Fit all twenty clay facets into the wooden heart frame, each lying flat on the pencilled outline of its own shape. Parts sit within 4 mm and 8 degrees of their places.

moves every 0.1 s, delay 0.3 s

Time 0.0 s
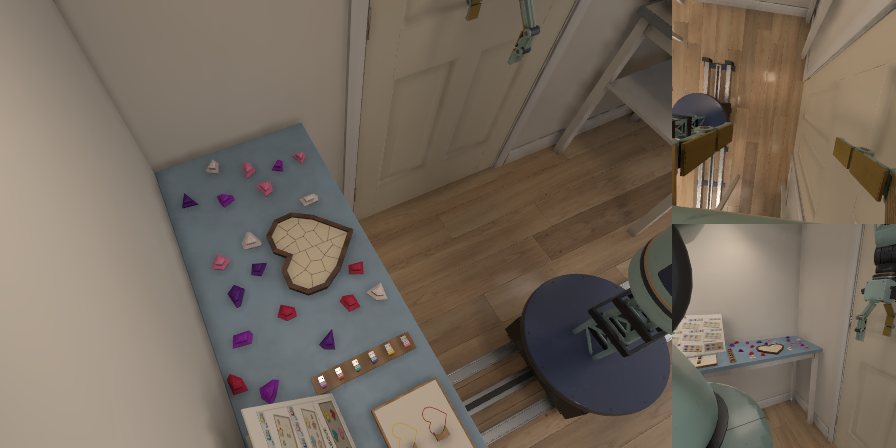C560 R600687499500600500457500590176e652516437

hold
R501500500
R502500501 B502500500
R503500502 B503500500
R504500502 B505500500
R506500502 B506500500
R507500503 B508500500
R508500504 B509500500
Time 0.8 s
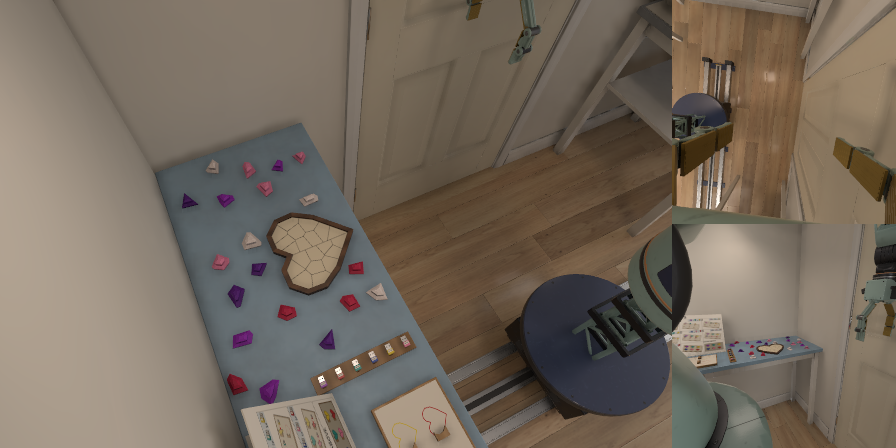C560 R601687499500600500457500590176e652516437

R509500504 B510500500
R510500505 B512500500
R512500506 B513500500
R512500506 B513500500
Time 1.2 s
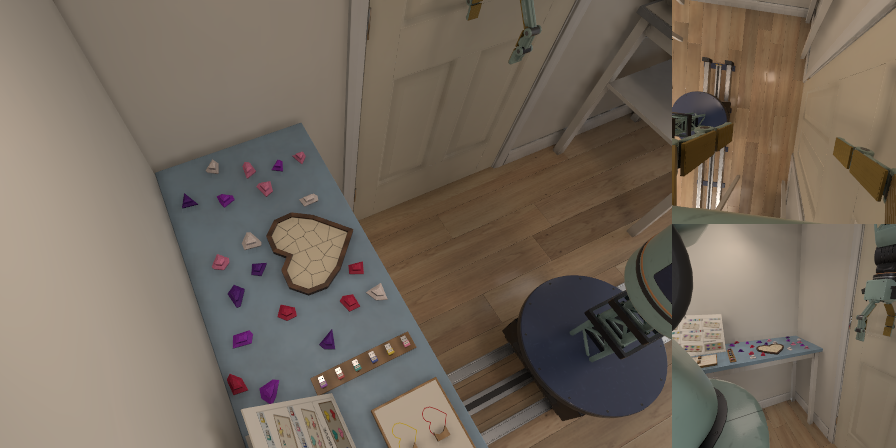C560 R601687499500600500457500590176e650515436

R513500506 B514500500
R514500506 B515500500
R514500506 B516500500
R515500507 B516500500
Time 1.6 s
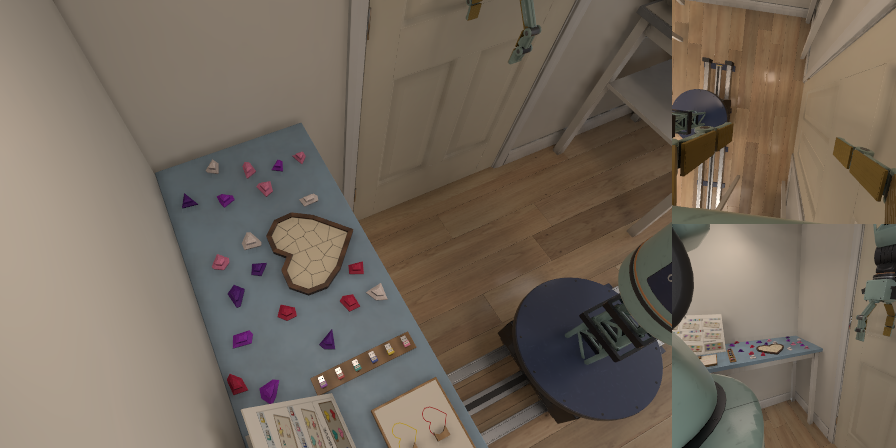C560 R601687499500600500457500590176e648515435

R514500507 B516500500
R515500507 B516500500
R515499507 B516500500
R514500507 B516500500
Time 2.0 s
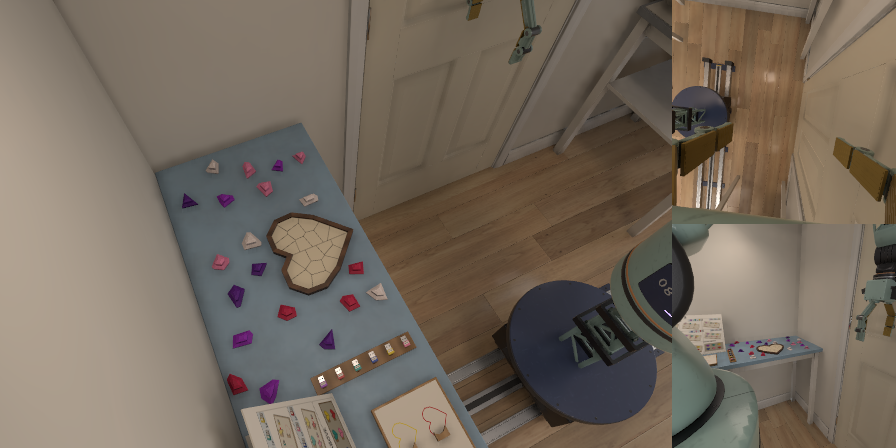C560 R601687499499600500457500590176e645514434

R514500506 B516500500
R514500506 B516500500
R513500506 B515500500
R513500506 B514500501
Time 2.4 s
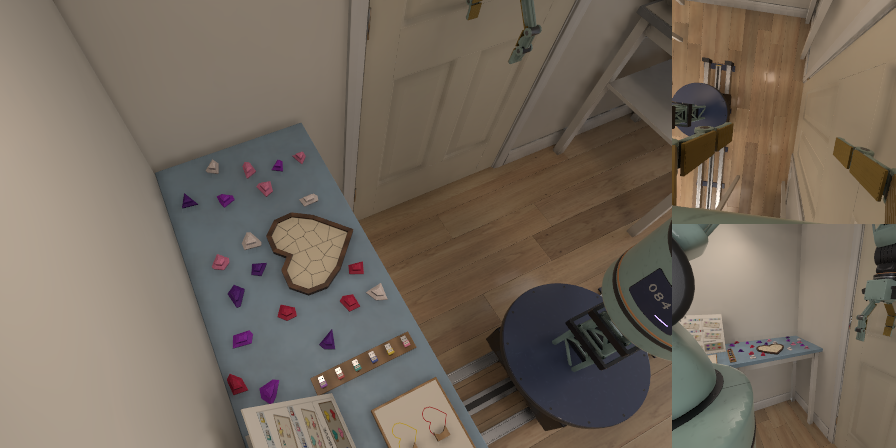C560 R601687499499600500457500590176e643514433

R512500505 B513500501
R510500505 B511500500
R509500504 B510500500
R509500504 B509500500
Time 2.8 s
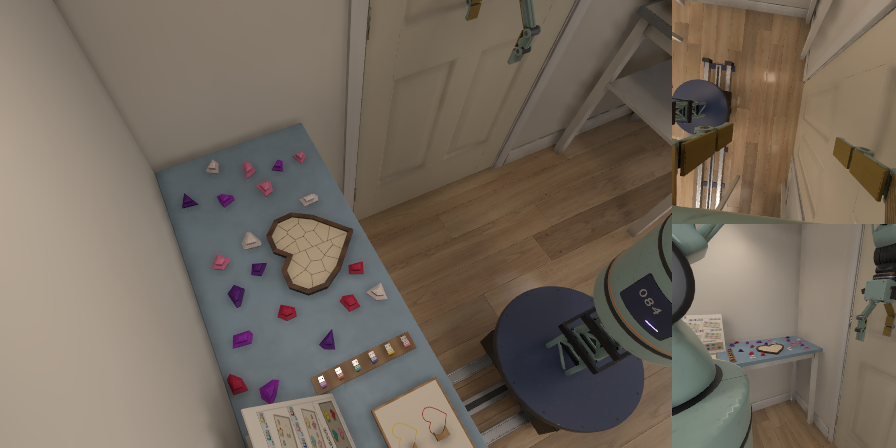C560 R600687499500600500457500590176e640514432

R507500503 B508500500
R506500503 B507500500
R505500502 B505500500
R503500502 B504500500
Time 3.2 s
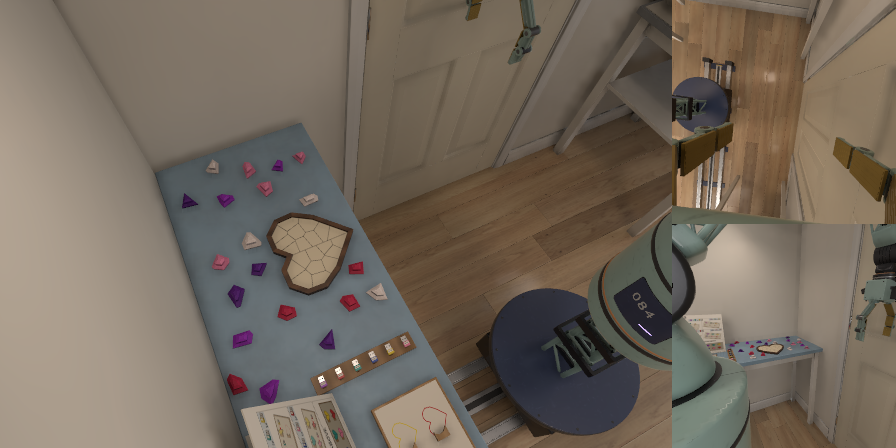C560 R600687499500600500457500590176e638513431

hold
hold
hold
hold
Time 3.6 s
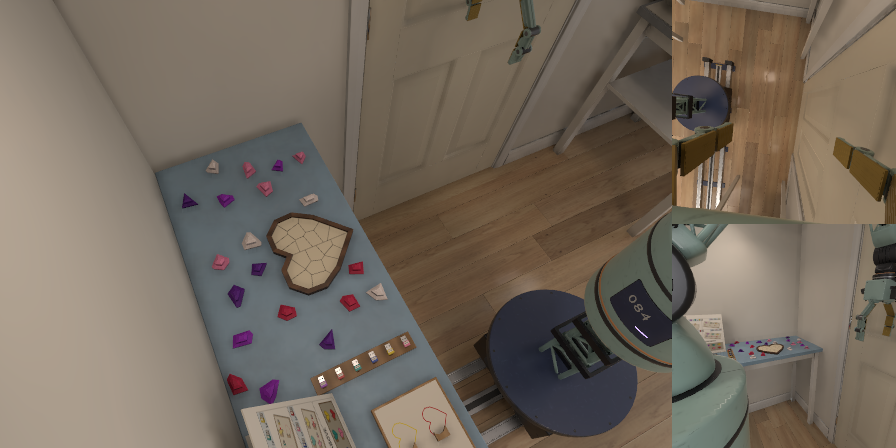C560 R600687499500600500457500590176e637514431

hold
R493500492
R484501483500499500500
R473501473500498500500
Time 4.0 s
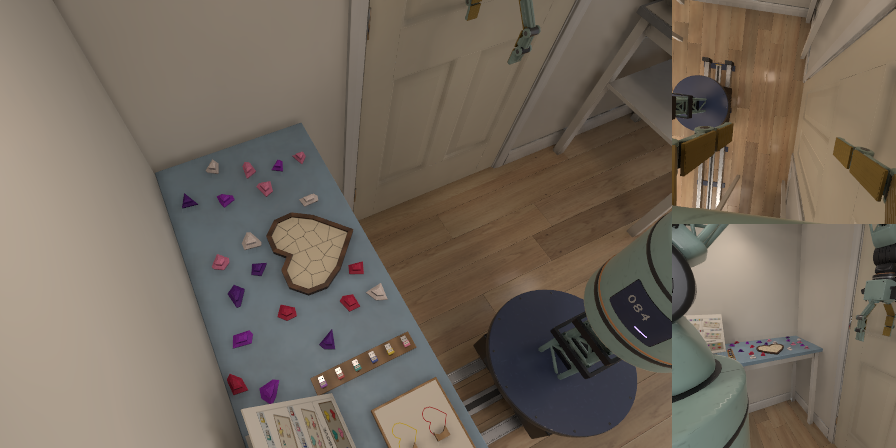C560 R600687499500600500457500590176e637514431

R466501466500498500500
R463501462500498500500
R462501462500497500500
R463502462
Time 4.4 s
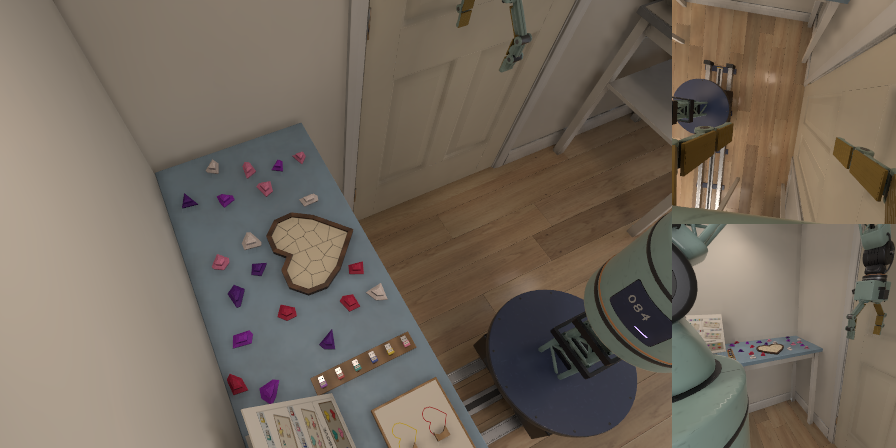C560 R587688485500600501455500589176e631512425

R462502461499498501500
R463502462498497501500
R463503462498497501500
R462504462
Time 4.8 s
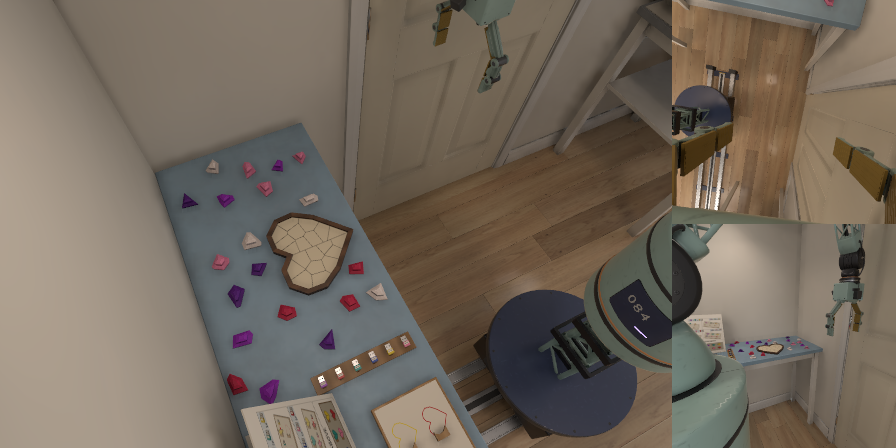C560 R571688468501600502452499588176e620511415

R462504461499498502500
R463504462499497502500
R463504462498497501500
R463505462498497501500
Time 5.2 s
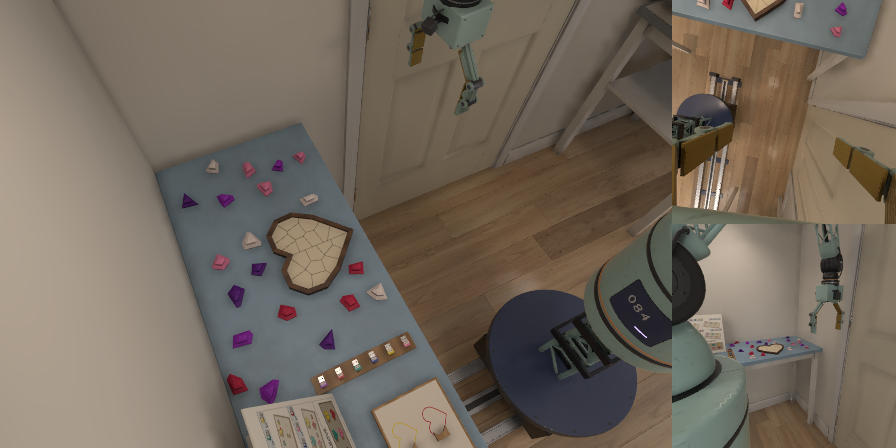C560 R556690453501600502449499586176e610512405

R462507462
R462507462499498502500
R462507462499497502500
R463507462498497501500
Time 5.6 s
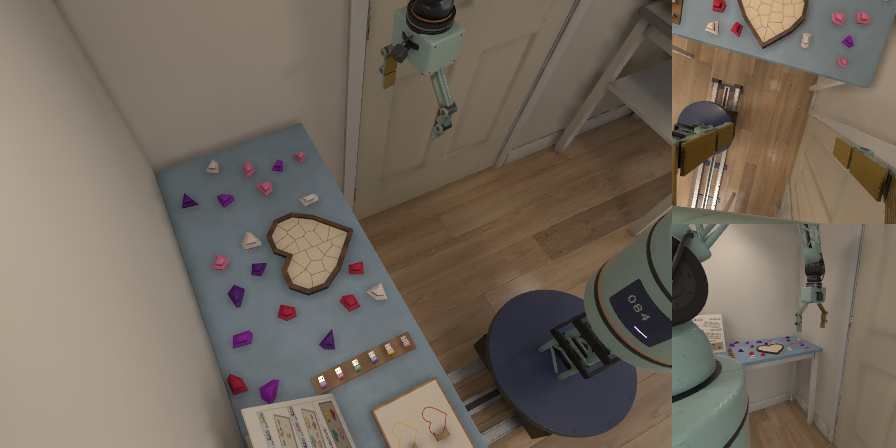C560 R538693434501600501446499584176e600514396

R463508462498498501500
R462510462498498502500
R462509462499498502500
R463510462499498502500
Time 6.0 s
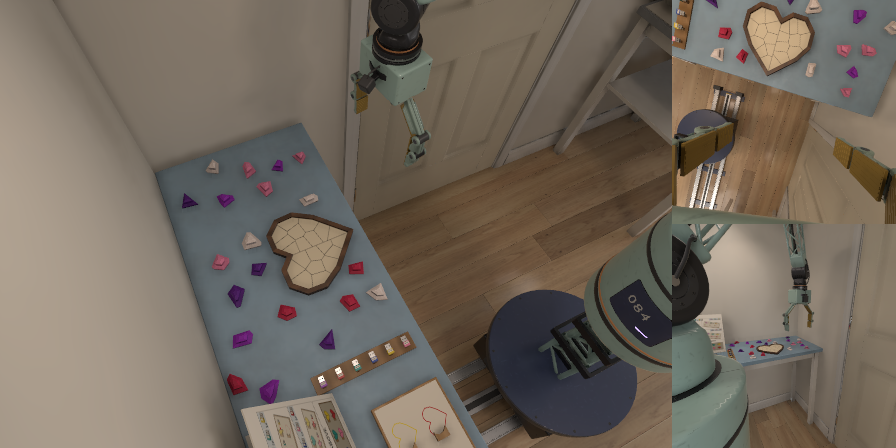C560 R522696417502600501443500582176e589518387

R462510462499497502500
R463510462499497501500
R462511462499498501500
R462512462499498502500
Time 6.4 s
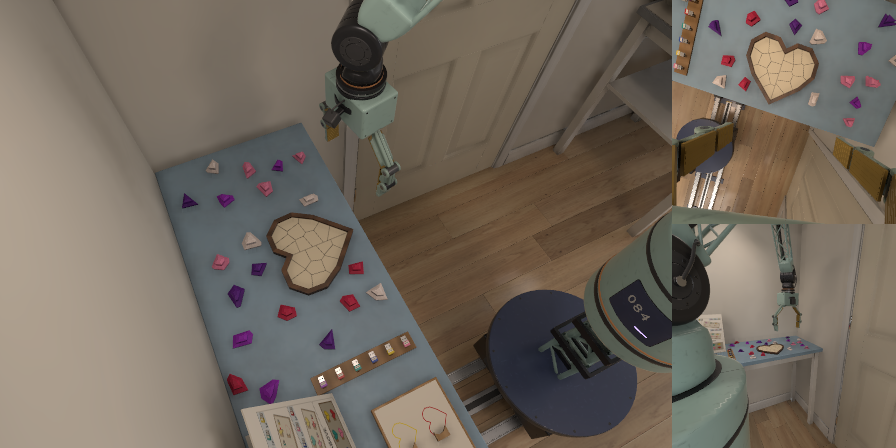C560 R505700400501600501440500580176e578524377

R462511463499497502500
R462509463
R464507465498498502500
R473508473
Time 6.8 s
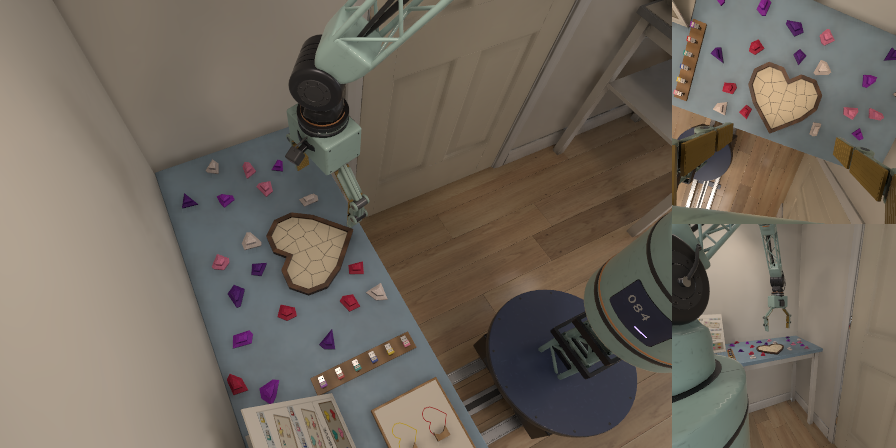C560 R489705383502600501437500578176e567533366

R482510483499499502500
R492510492
R497508498499499502500
R500505501
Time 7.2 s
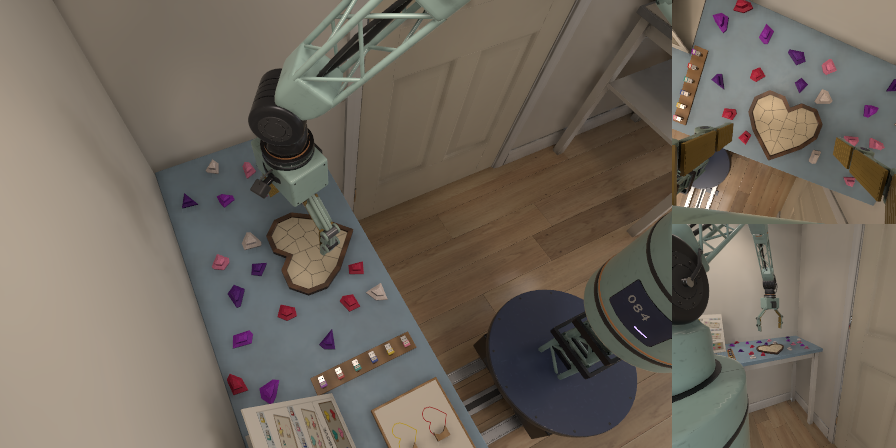C560 R479708372502600501436500577176e560540359

R501503501
hold
hold
hold
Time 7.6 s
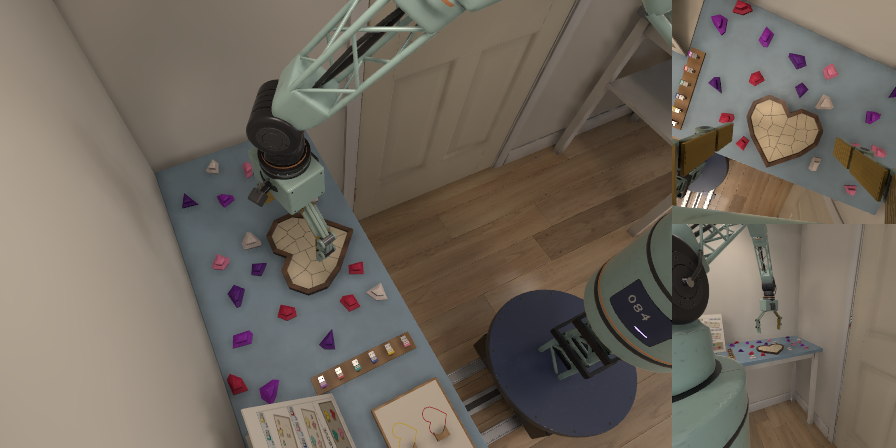C560 R479711372501600500435500576176e559541359

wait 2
R495502501500493500460
R490504502500484500460
R484507503500474500460
R481509504500466500460
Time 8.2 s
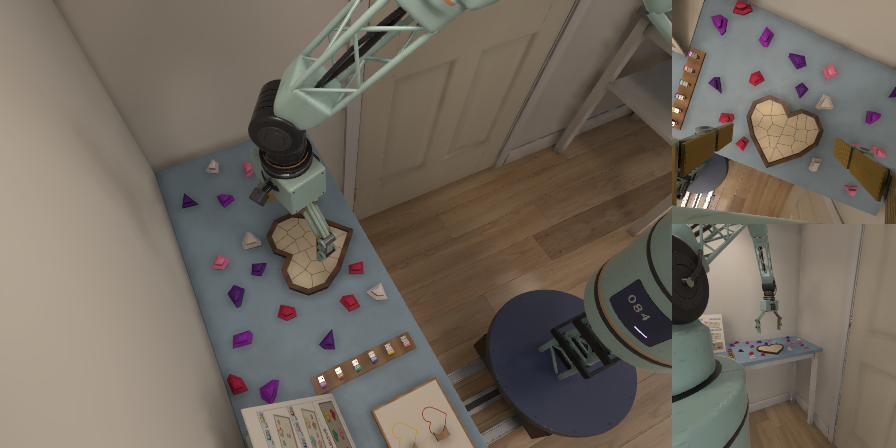C560 R478711372500600500432500573176e559541360

R478510504500463500460
R478511504500463501460
R478512504500463502460
R478514504500463502460
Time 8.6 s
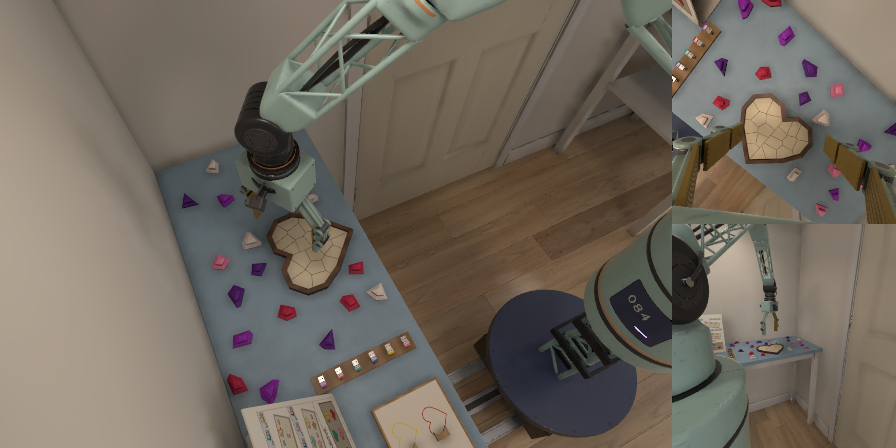C560 R471714373501600500408501540136e553549361

R478515504500463501460
R478516504500463501460
R478517504500463502460
R480517504500465502466
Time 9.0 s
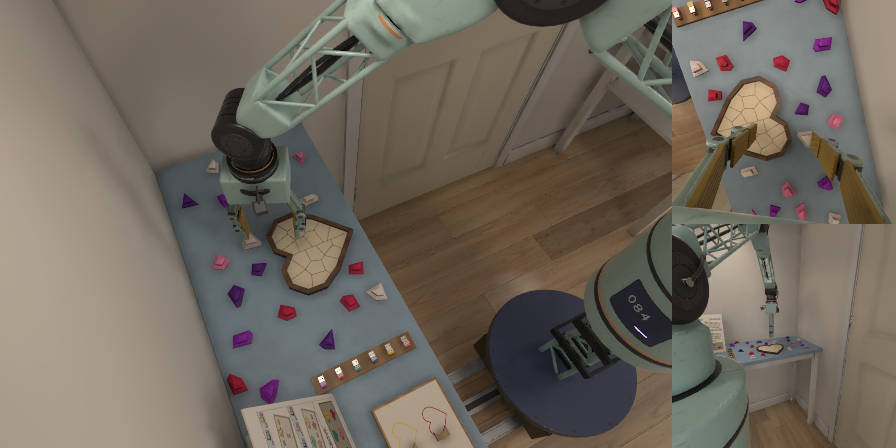C560 R461719375501600500402501482090e547559362

R485513503500474502500
R490509502500483502500
R495509501500492502500
R498511501
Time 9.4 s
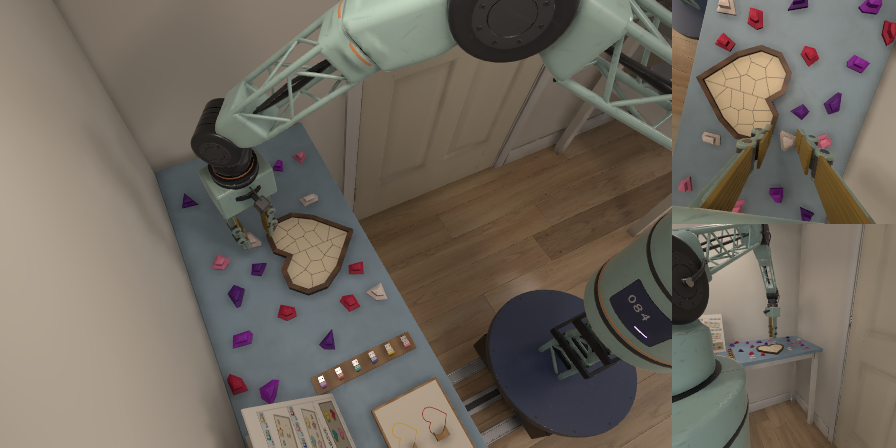C560 R452727377502600500425501434035e542569363

R500508500
R501505500
hold
hold
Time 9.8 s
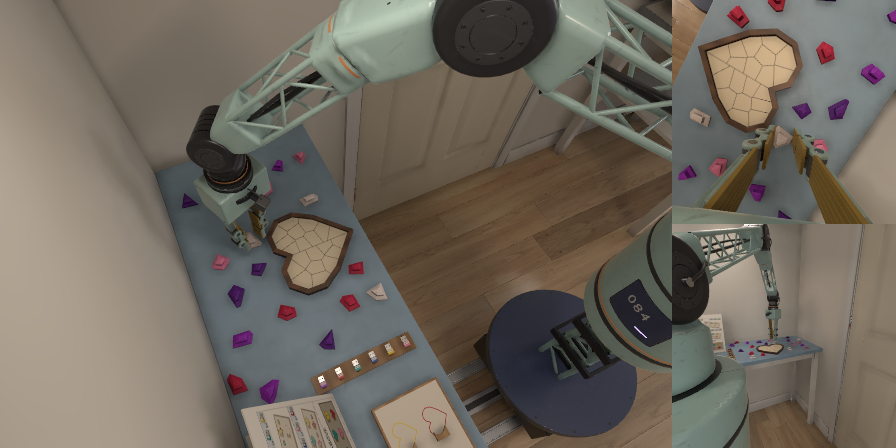C560 R450731377501600500433500426034e541572363

hold
R493506506
R488512511
R491516508
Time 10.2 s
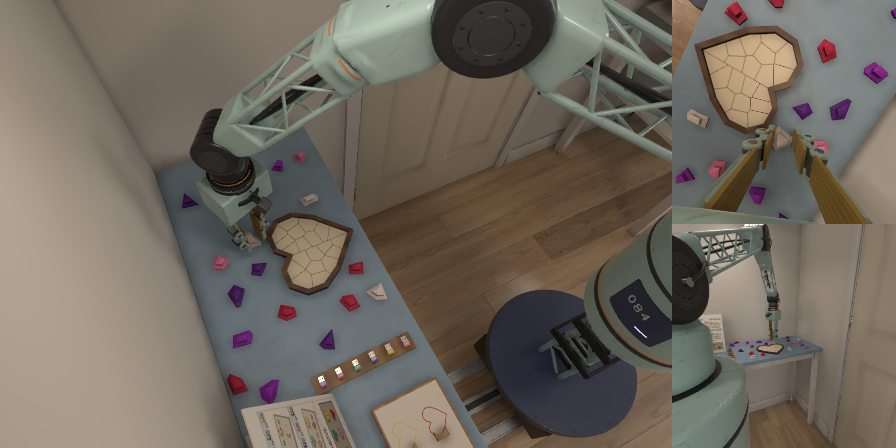C560 R450732377500600500433500426034e541572363

R497513502
R500508500
R500505501501500501485
hold
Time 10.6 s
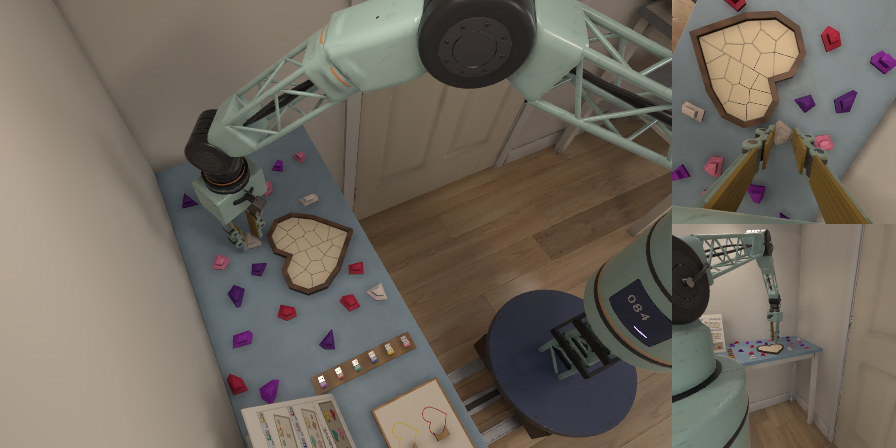C560 R447737380501600499433500426034e538580365

hold
hold
hold
hold
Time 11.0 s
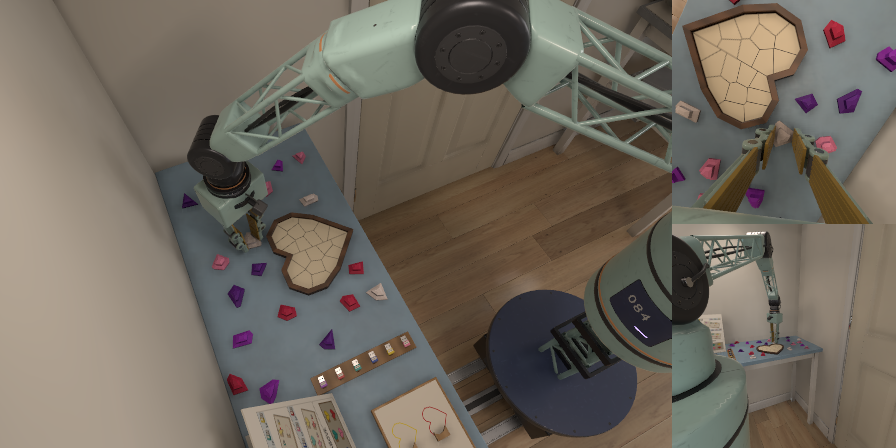C560 R447738380500600500433500426028e538580365

R500498500500500500495
R500488500
R501478499500501500500
R504476497500508499500
R507483495500517499500
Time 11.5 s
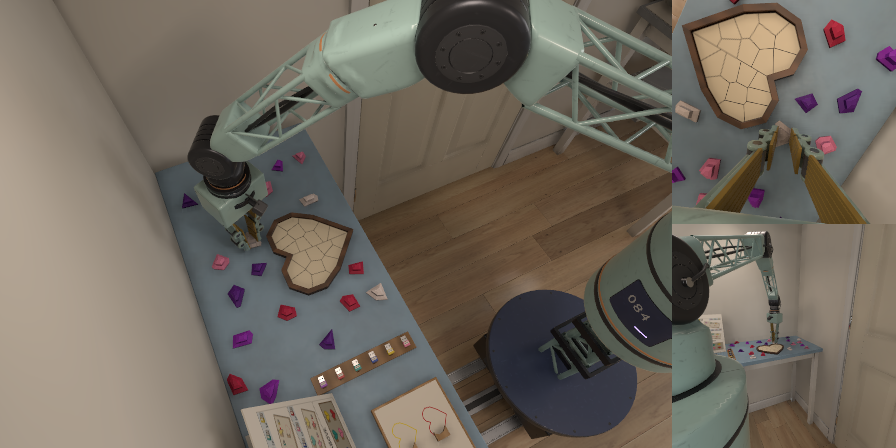C560 R447738380500600500433500426023e538578365

R512491492499527499500
R515496489499534499500
R516500487500537499500
R517500487500538499500
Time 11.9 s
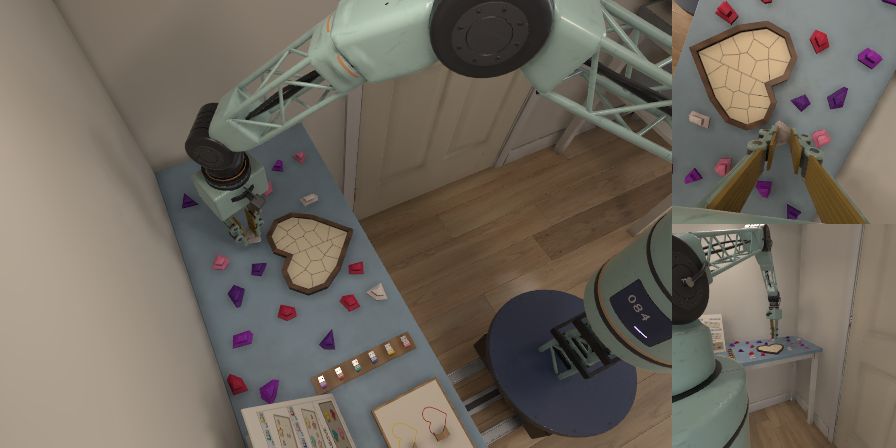C560 R449729379499600500420500440023e542570363

R517500488500538499500
R517499489500538499500
R517498488499538499500
R516498488499538499500
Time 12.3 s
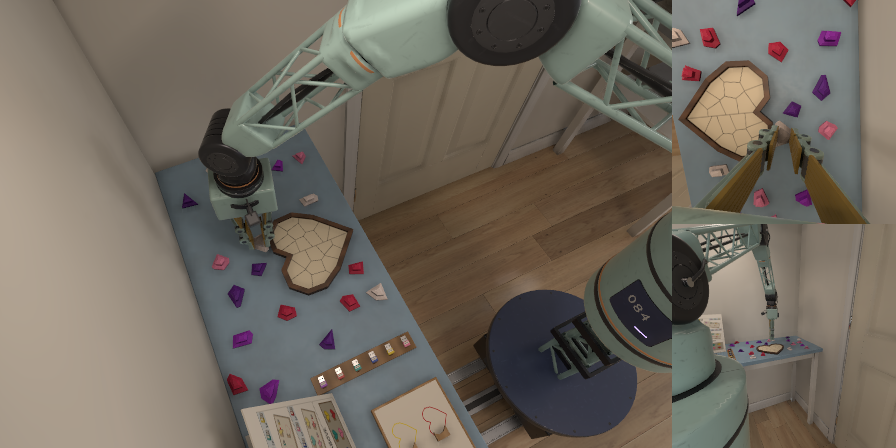C560 R456729373499600500400499494023e544564360

R516498488500538499500
R517499487500537499500
R517500487500537499500
R516500488499538499500
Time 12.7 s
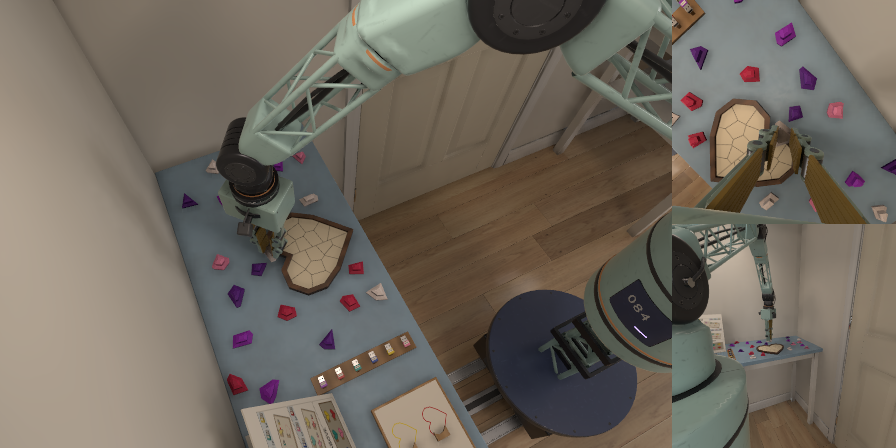C560 R465728368499600500418499557023e547558357

R516501489499538499500
R517502489499538499500
R517501488500538499500
R516500487500538499500
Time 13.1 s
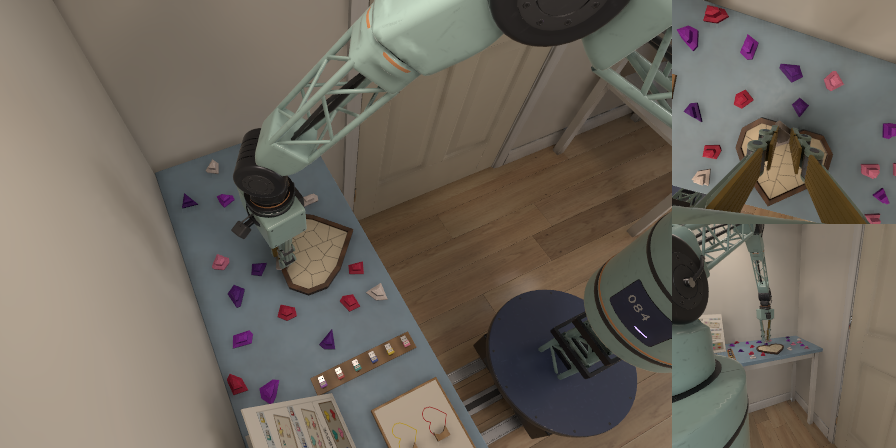C560 R471728363499600500457499590023e549554354

R515500488500535499500
R512502492499525499500
R506505496499515499500
R503509498499507499500
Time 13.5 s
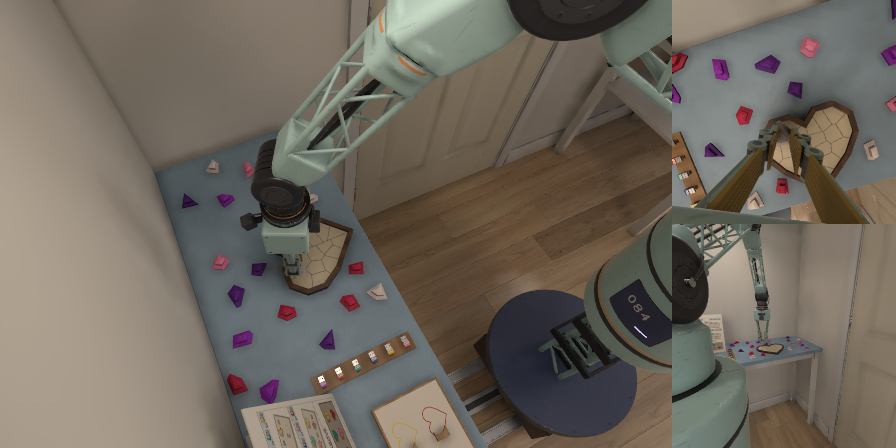C560 R479728357499600501520499598023e551550350

R501511499
R500508500
R499503501
hold
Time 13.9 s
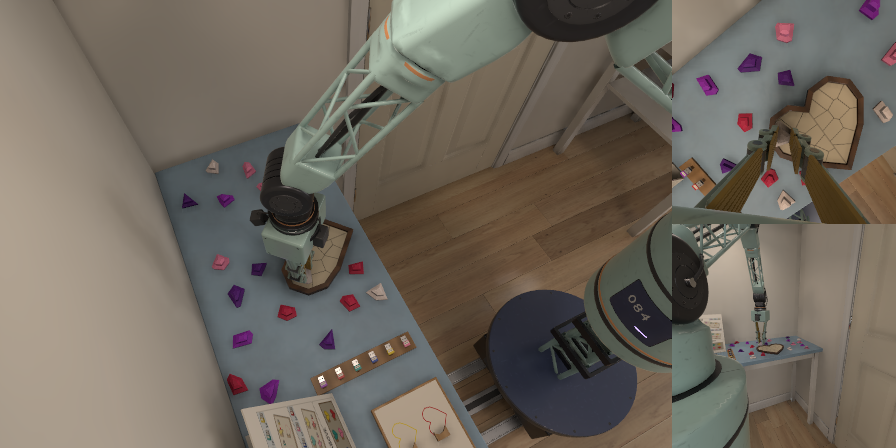C560 R481732356500600500534500594023e550552350

R500500500
hold
hold
R501504500
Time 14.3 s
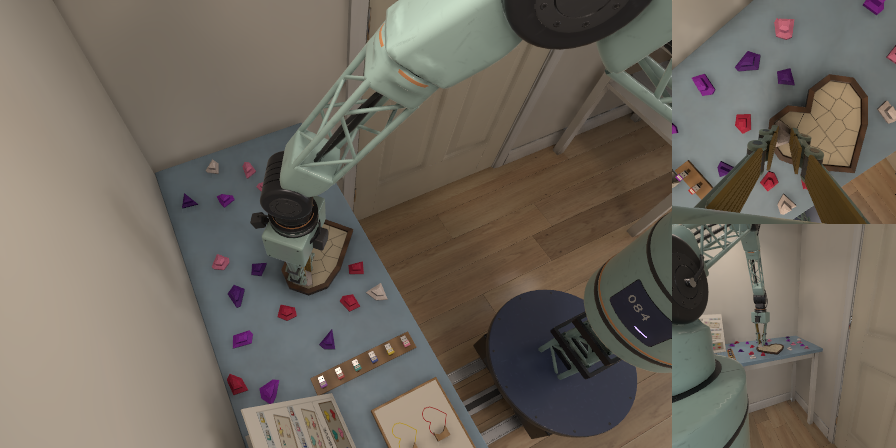C560 R481733356500600500534500594023e550553350

R501508500
R499509499
R499505498
R500502498
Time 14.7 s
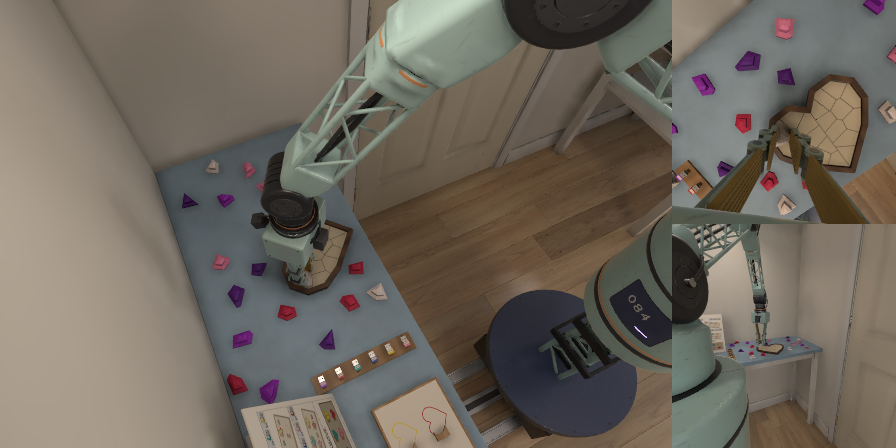C560 R481734356500600500534500594023e549554350

R500501499
hold
hold
R500500500500500500510
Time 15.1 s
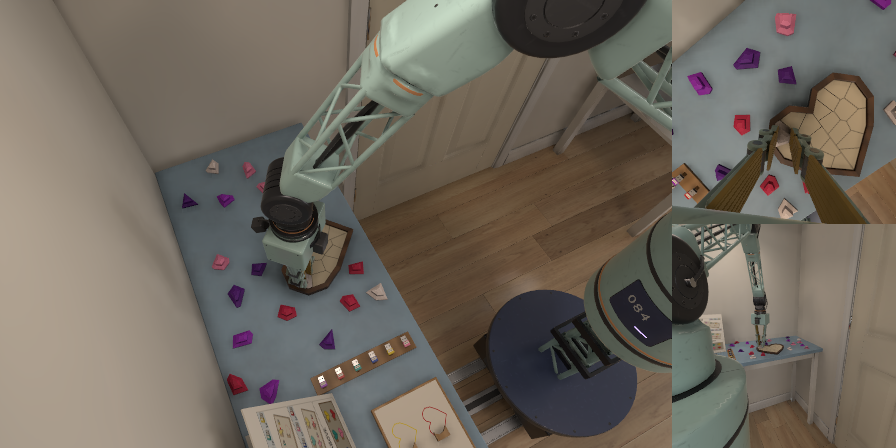C560 R481736355500600500534500594023e548555350

R500500500500500500505
hold
hold
hold
hold
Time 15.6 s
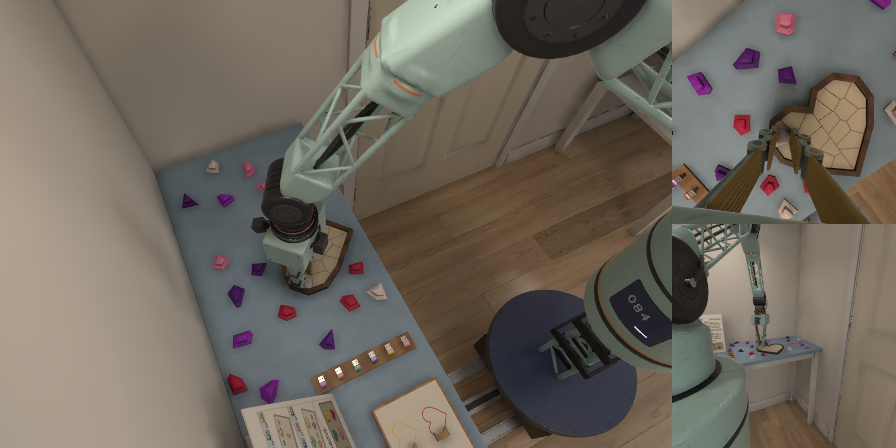C560 R481736355500600500534500594031e548555350

R500494500
R500484500
R505480498500497500500
R514486496500491500500
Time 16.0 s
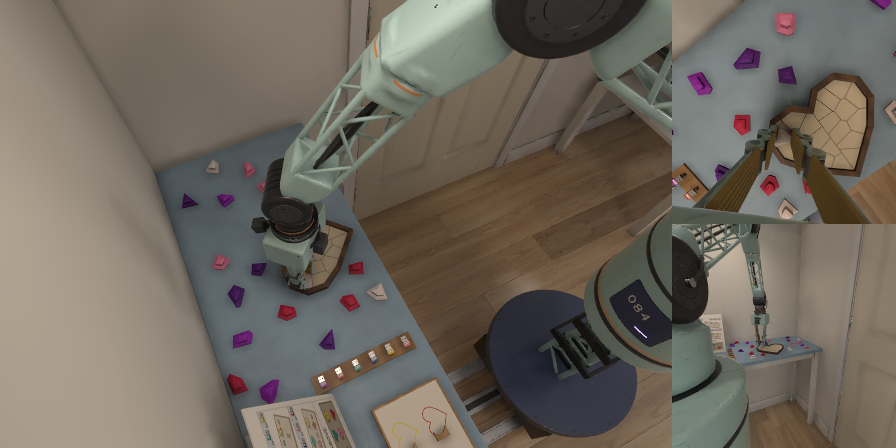C560 R481735355500600500534500594029e549554350

R527492493500482500504
R539492489500474500500
R546491487500470499500
R548494486500469499500
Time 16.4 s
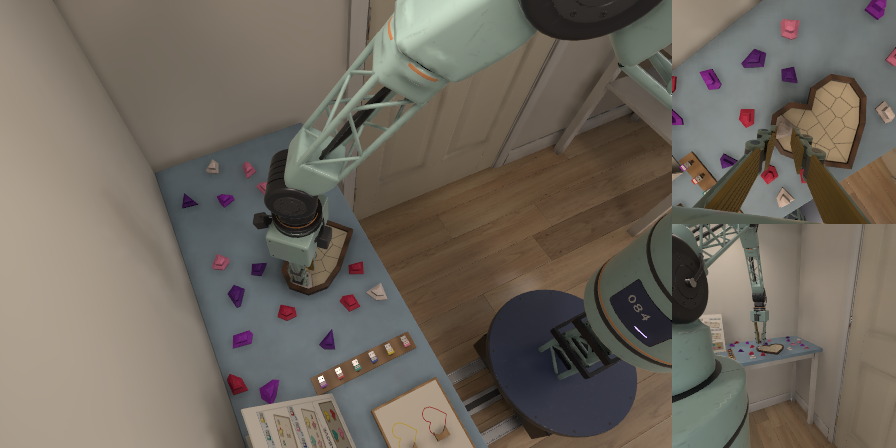C560 R485729354500600500524500597029e554546349

R548499487500470498500
R547502487500470498500
R540504489500474498500
R528504492500482498500
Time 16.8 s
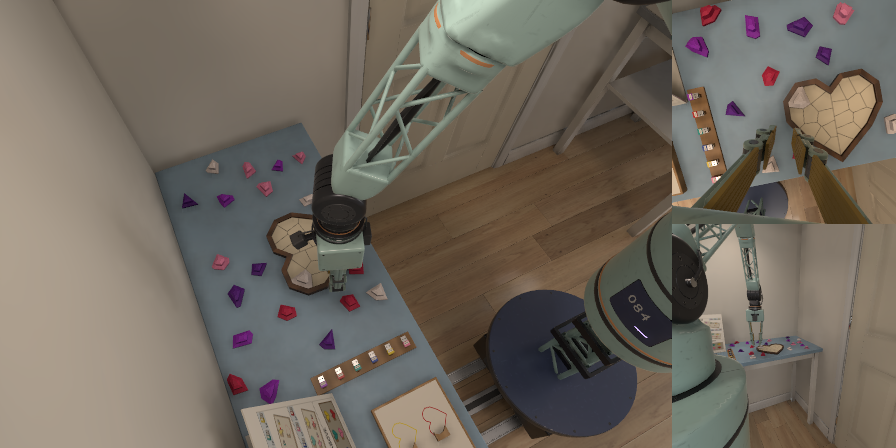C560 R505726348498600500479499598033e562536345

R516506495500490497500
R506510498500496497500
R501511500
R500507501
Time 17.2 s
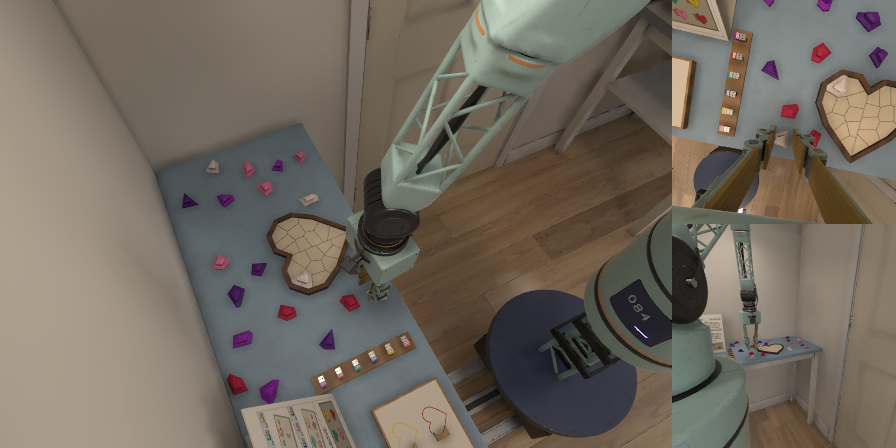C560 R521728344498600500447498585033e564533343

R500503501
hold
hold
hold
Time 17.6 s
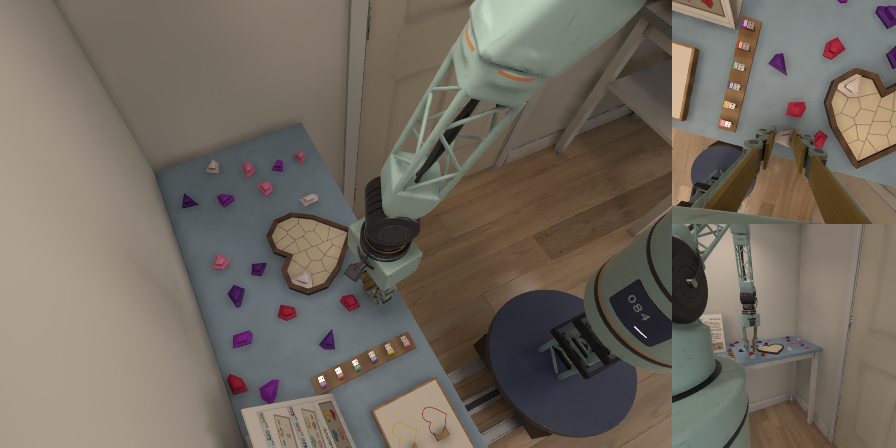C560 R522731344500600500445500584033e561536343

R507506504
R513512508
R510515507
R504513502
